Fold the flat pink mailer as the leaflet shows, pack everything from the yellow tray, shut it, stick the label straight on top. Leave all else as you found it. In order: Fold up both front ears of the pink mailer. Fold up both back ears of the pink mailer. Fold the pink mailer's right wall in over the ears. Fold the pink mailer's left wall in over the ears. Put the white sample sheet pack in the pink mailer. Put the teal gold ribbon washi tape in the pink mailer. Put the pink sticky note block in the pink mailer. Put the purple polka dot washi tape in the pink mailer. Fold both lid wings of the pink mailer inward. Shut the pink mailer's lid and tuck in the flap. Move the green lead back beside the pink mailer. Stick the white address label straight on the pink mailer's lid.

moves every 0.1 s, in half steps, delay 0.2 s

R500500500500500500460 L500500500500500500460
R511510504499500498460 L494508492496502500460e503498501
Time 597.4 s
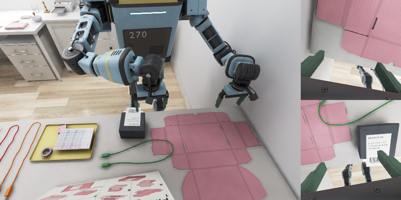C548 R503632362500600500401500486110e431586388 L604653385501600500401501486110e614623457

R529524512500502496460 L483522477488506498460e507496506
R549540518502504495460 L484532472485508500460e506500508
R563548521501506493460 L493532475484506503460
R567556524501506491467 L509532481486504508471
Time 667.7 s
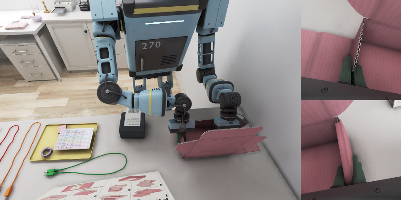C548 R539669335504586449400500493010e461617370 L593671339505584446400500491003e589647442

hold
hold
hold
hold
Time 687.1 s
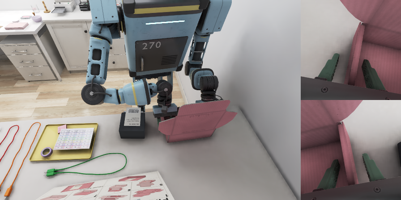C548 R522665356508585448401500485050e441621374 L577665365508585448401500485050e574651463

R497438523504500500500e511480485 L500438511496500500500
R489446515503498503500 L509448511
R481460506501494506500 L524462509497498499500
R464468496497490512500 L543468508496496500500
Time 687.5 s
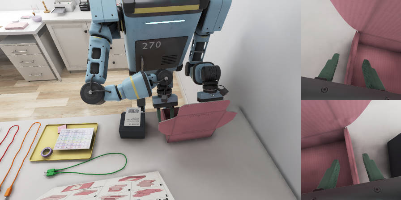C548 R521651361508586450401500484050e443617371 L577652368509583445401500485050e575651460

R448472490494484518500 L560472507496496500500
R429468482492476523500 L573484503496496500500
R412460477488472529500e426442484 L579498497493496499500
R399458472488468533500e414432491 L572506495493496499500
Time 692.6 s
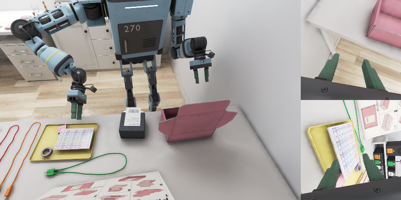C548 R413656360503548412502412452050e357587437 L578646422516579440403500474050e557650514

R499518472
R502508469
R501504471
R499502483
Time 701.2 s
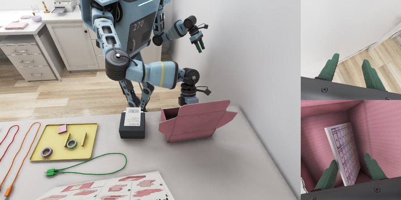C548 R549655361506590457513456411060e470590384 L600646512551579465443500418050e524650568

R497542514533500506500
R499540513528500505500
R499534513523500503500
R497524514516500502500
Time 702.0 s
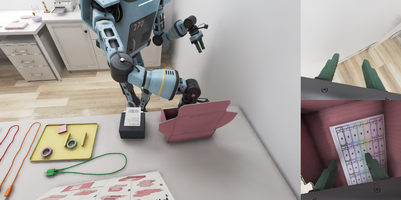C548 R548667368502599487515487402060e473596387 L600646512551579465443500418050e524650568

R500442504488500498500e489468485
R499424507484500498500
R498418510481500497500
R499428509481500497500
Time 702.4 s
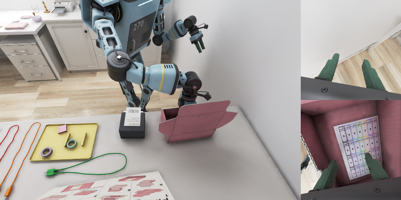C548 R548658369503598481514481403060e471592385 L600646512551579465443500418050e524650568

R499444507486500497500
R500470504
R501490502498500501500
hold
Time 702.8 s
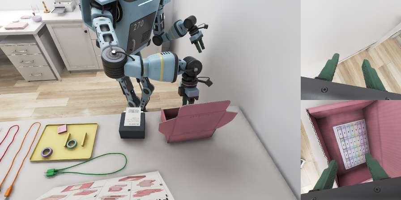C548 R547643371505595470514469406060e468585382 L600646512551579465443500418050e524650568

hold
R486500497501490502500
R472500495502476504500
R457500490501464506500
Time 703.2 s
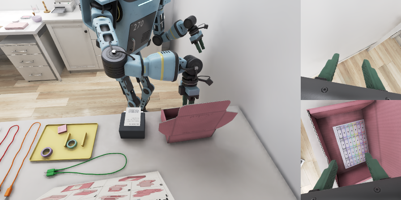C548 R547643371505595470517470406060e467585382 L600646512551579465443500418050e524650568

R450498489501458508500
R443498489503452507500
R439500489503448507500
R438500487503448507500
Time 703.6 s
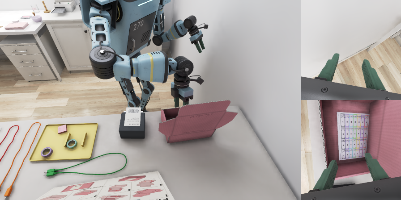C548 R536643368509596473546472416060e455583378 L600646512551579465442500418050e524650568

R438498487504448509500e432478494
R436498488502448510500
R436498488502448510500
R436500488504448509500
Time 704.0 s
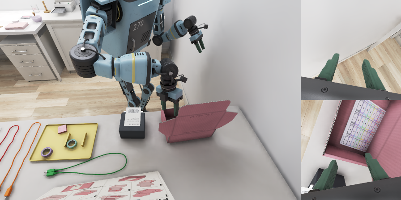C548 R523642365513597479576477440060e439579377 L600646512551579465442500418050e524650568

R436500488504448509500
R434500489502448510500
R432498488502448510500
R426500486502448510500
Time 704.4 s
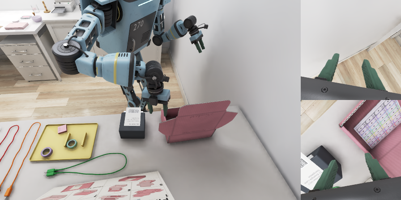C548 R509642363513598486595484473060e426577378 L600646512551579465442500418050e524650568

R425500487502448510500
R422502485503448512500
R419502484503448512500
R416504482502450514500
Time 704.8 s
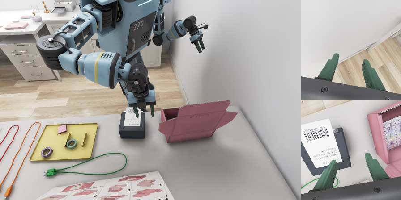C548 R493642360510599492599491511060e414573381 L600646512551579465442500418050e524650568

R413504480502448514500
R409504480502448514500
R404504480500450515500
R402506479500450515500
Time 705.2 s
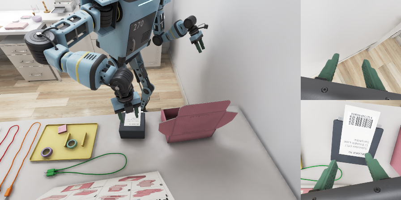C548 R474643355502600495588501547060e404570386 L600646512551579465442500418050e524650568

R402506479500450515500
R407506481500452515500
R420504482501458513500
R449502487501472508500
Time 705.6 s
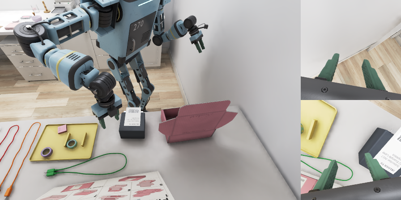C548 R453645351493600494565509575060e394566392 L600646512551579465442500418050e524650568

R480500493
R497500499499498503500
hold
hold
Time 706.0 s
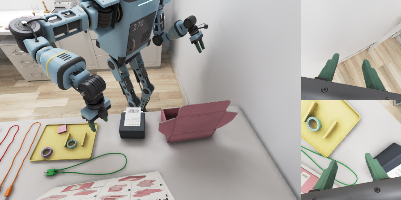C548 R447645349490599493555511583060e392565394 L600646512551579465443500418050e524650568

hold
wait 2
R496500500501510497500
R490502498500520496500
R483502496500532496500
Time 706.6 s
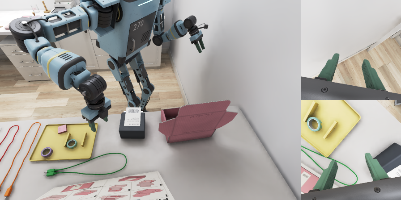C548 R447645349490599493555512583060e392565394 L600646512551579465443500418050e524650568

R481502497499538494500
R480502498499544494500
R479502496499548494500
R476500495499550492500
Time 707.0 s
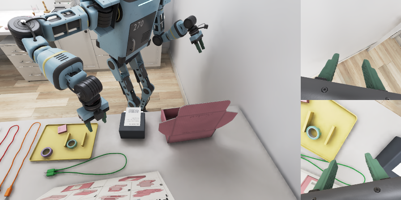C548 R443645348493600495574509567060e390564395 L600646512551579465443500418050e524650568

R476500495499550492500
R477502497501550491500
R479502496501550491500e488498512
R478502494499548494500e488500512
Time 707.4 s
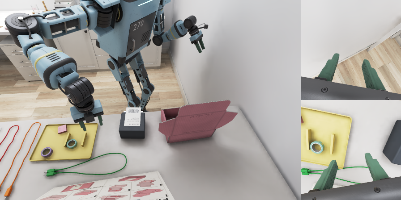C548 R439645347496600497592505539060e388562397 L600646512551579465443500418050e524650568

R478500494499548494500e485498515
R476500495499550492500
R476500495499550492500
R476502495501548491500
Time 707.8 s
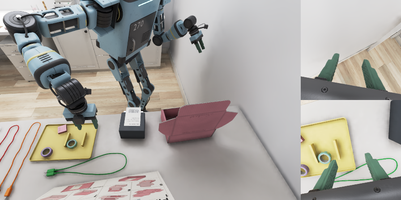C548 R434646346502600497600498498060e384561401 L600646512551579465443500418050e524650568

R478502494501548491500
R478502494499550494500
R478502494499550494500
R478502494499548492500
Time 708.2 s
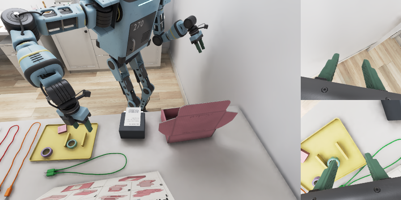C548 R429646345507600496592492462060e382560403 L600646512551579465443500418050e524650568

R476500495499548492500
R476500495501550491500
R475502493501550491500e488500514
R475502493499548494500e488502514
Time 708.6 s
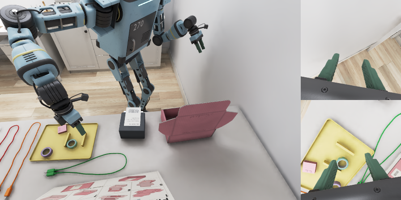C548 R424646344511599492571487431060e379558406 L600646512551579465443500418050e524650568

R478500494499548494500
R477500492499550494500
R475502493499550492500
R475502493501548491500
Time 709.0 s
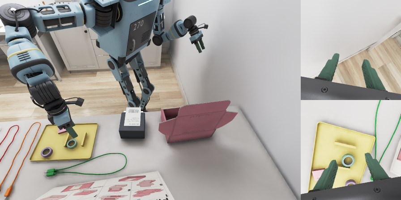C548 R419647342513598488540484410060e377558409 L600646512551579465443500418050e524650569

R476500495501548491500
R478500494499544494500
R481502495499538494500
R485502496500528496500
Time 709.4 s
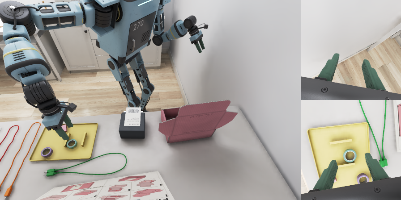C548 R413647341514598484504483402060e376556411 L600646512551579465443500418050e524650569

R490500498499520498500
R495500498499510498500
R498500501500504500500
R500500500
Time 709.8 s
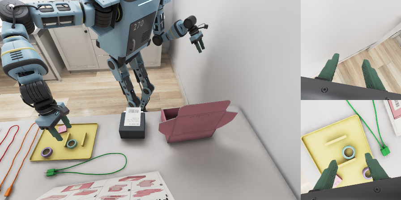C548 R411647340513597481485483403060e376556411 L600646512551579465443500418050e524650568

hold
R500504500
R499522498506500498500
R499544498514500496500
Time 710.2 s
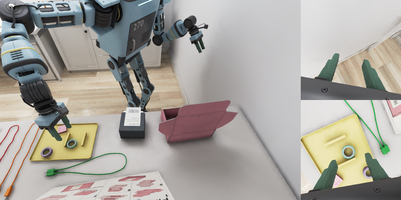C548 R411647340513597481484483403060e376556411 L600646512551579465443500418050e524650568

R500562496517498495500
R500572496519500494500
R500564496515500496500
R499550498510500498500
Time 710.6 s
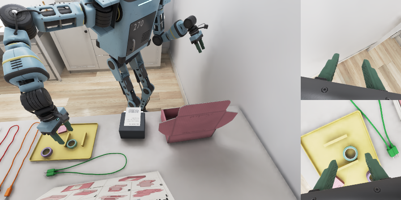C548 R410657339516598491484493401060e381562403 L600646512551579465443500418050e524650568

R500540500
R500536500
R498522501500500500500
hold
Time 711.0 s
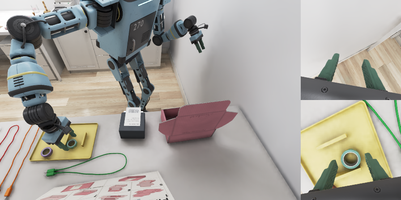C548 R411668339517598497484500401060e386566398 L600646512551579465443500418050e524650568

hold
hold
R500500500500500500479
hold
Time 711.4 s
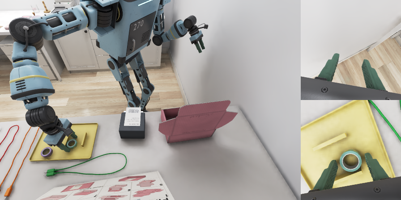C548 R410670339517598497484500401060e387566398 L600646512551579465443500418050e524650568

hold
hold
R502486499
R502464499498500501500e480492519
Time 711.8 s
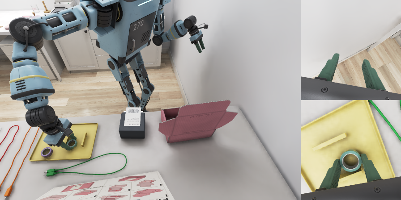C548 R410670339517598497484500401044e387566398 L600646512551579465443500418050e524650569

R498442501493500503500
R500428500485500504500
R505426502480500504500
R514434503480502504500
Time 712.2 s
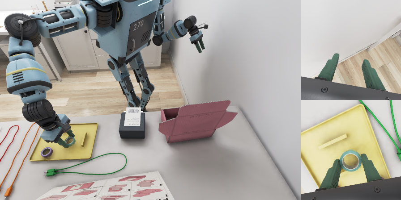C548 R410659339515598491484494401044e381562404 L599646512551579465443500418050e524650568

R528448505486506502500
R545466509490510498500
R563480515493512494500
R582490519496516491500
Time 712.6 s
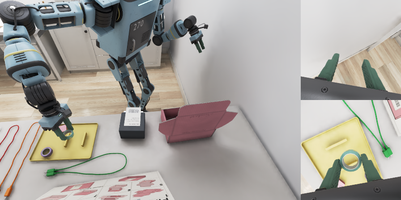C548 R416647340514597479480482404044e377556410 L600646512551579465443500418050e524650568

R600494525500520489500e511506485
R614494527499522487500e516516476
R621492529499524487500e523520468
R623492528499526487500e529522461
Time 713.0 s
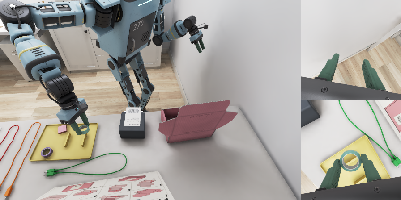C548 R436646345517595475466482408044e379557407 L599646512551579465443500418050e524650568

R624496530499526487500e536528456
R625490527498526486500
R624494530500526485500
R623492528500526485500
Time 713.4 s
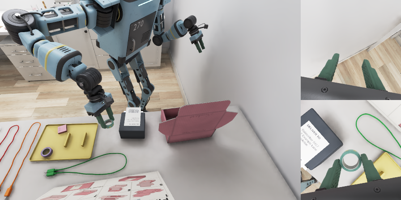C548 R463644352521593471448485416044e387563398 L599646512551579465443500418050e524650568

R622494526501528487500
R623494524502532488500
R624496521503538488500
R623498517508542488500
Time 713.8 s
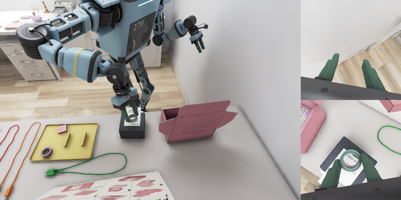C548 R489642358523591467430492429044e403571386 L599646512551579465443500418050e524650568

R619498514511546489500e621536462
R613500510512546488500e623526472
R605500507512544488500
R595502507513542490500
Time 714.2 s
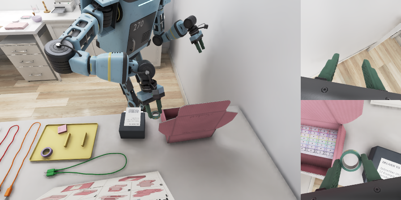C548 R515642361520592466411503455044e428579378 L600646512551579465443500418050e524650568

R579500507510536493500
R561500505508528494500
R538500503505516496500
R516500502501506497500
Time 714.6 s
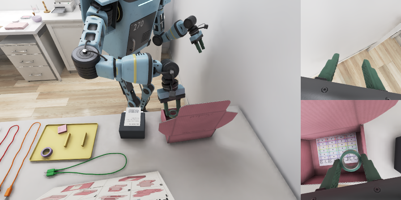C548 R533642363516594469402510482044e447583378 L600646512551579465443500418050e524650568

hold
R498500501500500500500
hold
hold
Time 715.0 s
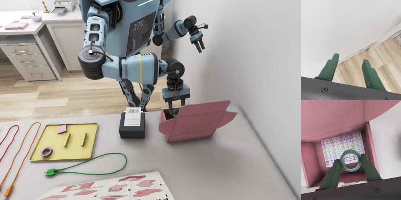C548 R535642363516594469402511485044e449583378 L599646512551579465443500418050e524650568

hold
hold
R499500498
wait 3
R501526491506500504500
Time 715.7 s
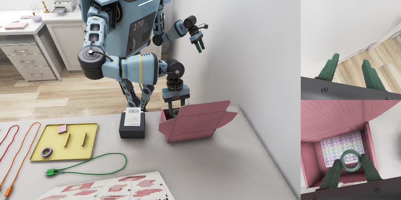C548 R534642363516594469402511484044e449583378 L600646512551579465443500418050e524650568

R503554481511500511500
R504576474515500515500
R506580473515500515500
R504572479514500512500e542522512
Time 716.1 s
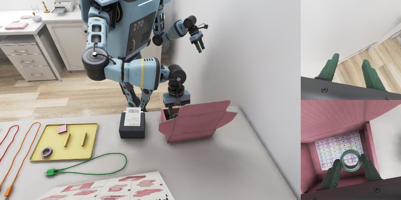C548 R535652360509597476401506485044e454587379 L599646512551579465443500418050e524650568

R503558486508500508500
R501546493
R500540500
R500524500500500500500
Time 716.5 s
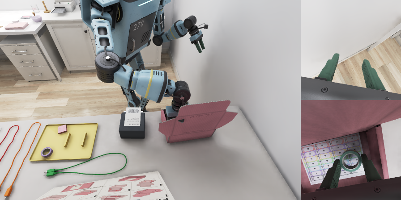C548 R536665356503598483401500485044e461592382 L600646512551579465443500418050e524650568

R500508500
hold
hold
R500500500500500500515
hold
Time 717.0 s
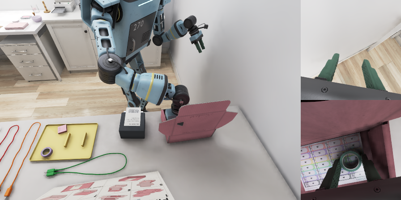C548 R536669357503598483401500485044e462593382 L600646512551579465443500418050e524650568

hold
hold
R500496500
R500474500
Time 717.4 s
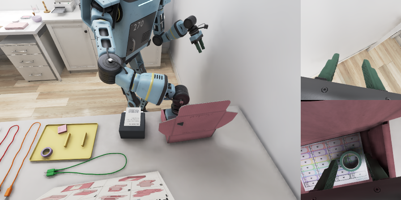C548 R536669356503598483401500485059e462593382 L600646512551579465443500418050e524650568

R501450502499500498500
R498430510493500494500
R495424519488500488500
R493424520486500487500e454466485
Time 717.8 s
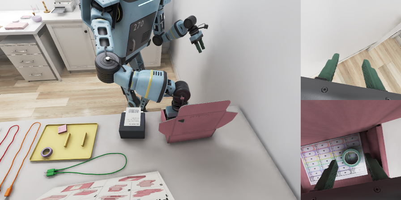C548 R536659357505598481401502485059e459590381 L600646512551579465443500418050e524650568

R487434521486500488500e458468488
R475450517490500491500
R459466511493498494500
R441480505496498500500
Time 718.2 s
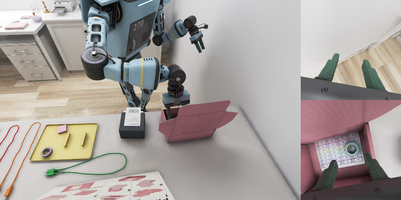C548 R532645362514595471402509485059e448584378 L600646512551579465443500418050e524650568

R423494503499496503500
R402502499500496504500
R384504498501496506500
R374504500501494506500
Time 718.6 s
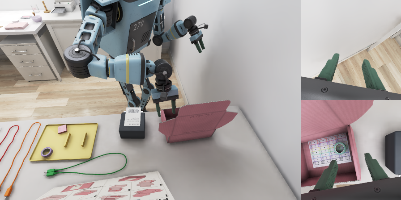C548 R516643362514594469402508482059e432581378 L600646512551579465442500418050e524650568

R370506501501494506500
R371506499499494507500
R371504499499494507500
R371504499501496508500
